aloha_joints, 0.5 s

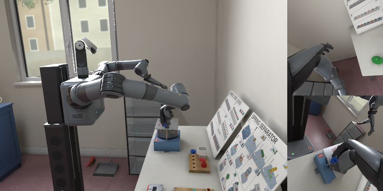R joints 97 66 -107 87 -30 70 83, 510 -118 151, -2 0 -100, -43 90 1, 19, tips 17 28 124, 25 64 125, 6 64 125, -14 43 56. L joints 124 119 -116 127 -103 67 -131, 461 330 213, 0 0 -100, -96 -28 0, 96, tips 17 32 109, 31 -126 110, 6 -127 111, -20 -126 107. Torso joints 581. Base. Camera 479 -1294 573, -7 97 -22, 100 6 -5
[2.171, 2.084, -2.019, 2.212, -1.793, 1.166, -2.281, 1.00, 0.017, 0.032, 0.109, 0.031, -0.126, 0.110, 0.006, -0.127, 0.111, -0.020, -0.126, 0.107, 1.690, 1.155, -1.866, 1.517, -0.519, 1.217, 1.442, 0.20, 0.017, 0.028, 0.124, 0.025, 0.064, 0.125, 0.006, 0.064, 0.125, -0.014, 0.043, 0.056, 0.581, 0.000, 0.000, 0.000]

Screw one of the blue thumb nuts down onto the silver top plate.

[2.173, 2.084, -2.018, 2.210, -1.791, 1.169, -2.283, 1.00, 0.017, 0.032, 0.110, 0.031, -0.125, 0.110, 0.006, -0.127, 0.112, -0.020, -0.126, 0.107, 1.964, 1.398, -2.145, 1.923, -0.800, 0.530, 2.467, 0.05, 0.019, 0.044, 0.119, 0.024, 0.055, 0.122, 0.006, 0.056, 0.122, -0.014, 0.043, 0.056, 0.580, 0.000, 0.000, 0.000]
